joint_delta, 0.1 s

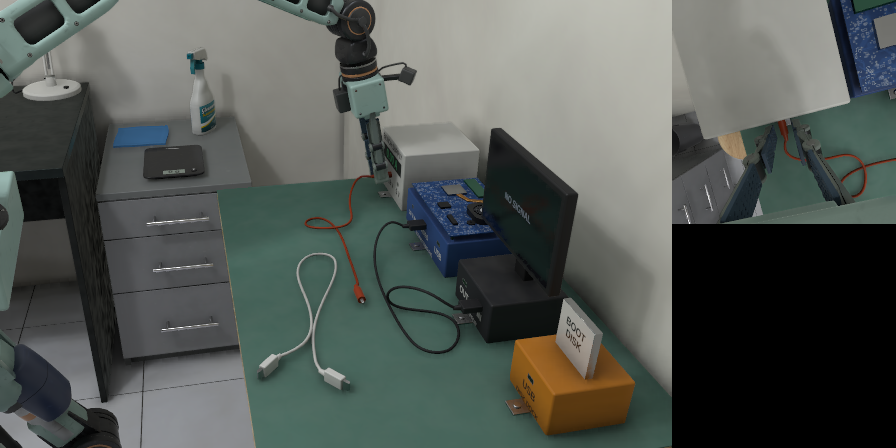R joints -28 59 -20 59 15 54 16, 706 198 57, 21 -2 -98, -9 -100 1, 27. Torso joints 364. Base. Camera 272 -929 587, 26 84 -47, 96 -30 1

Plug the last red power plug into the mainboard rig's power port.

R500496500503499501500500
